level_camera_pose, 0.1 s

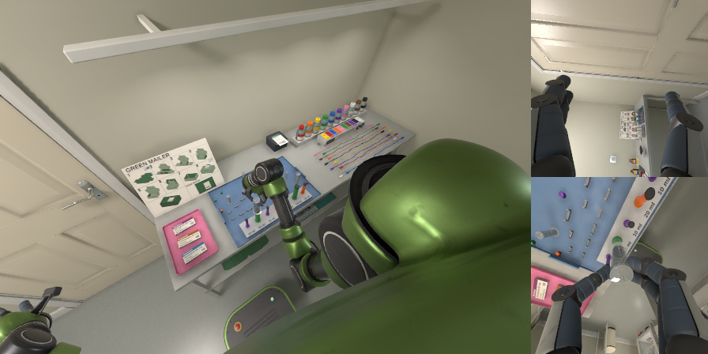R -42 678 405, 5 100 -2, 93 -5 -37, 20, tips 0 -18 144, 12 18 146, -12 19 146. L -642 511 25, -92 0 39, 0 100 0, 126, tips 0 75 145, 12 -74 147, -12 -74 147. Base. Head -33 52. Camera 899, 0 78 62, 100 0 0
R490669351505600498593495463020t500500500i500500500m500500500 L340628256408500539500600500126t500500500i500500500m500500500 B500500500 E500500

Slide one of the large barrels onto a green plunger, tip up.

R490680351505600498593494463005t500526488i500476490m500475489 L339628256
